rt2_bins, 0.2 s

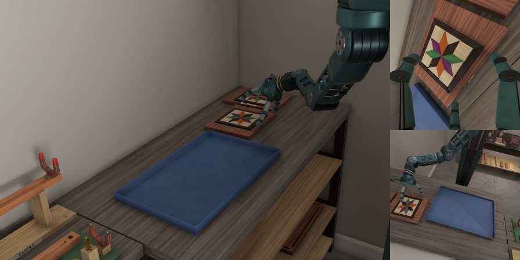R 563 -403 73, 50 0 -87, -87 -1 -50, 148, tips 0 -84 152, 73 42 153, -72 42 153. Base. Camera -191 1091 791, 53 -73 -43, -82 -57 -5

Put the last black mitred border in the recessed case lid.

0 128 128 128 128 128 128 0 128 128 128 128 128 128 128 128 128 128 128 128
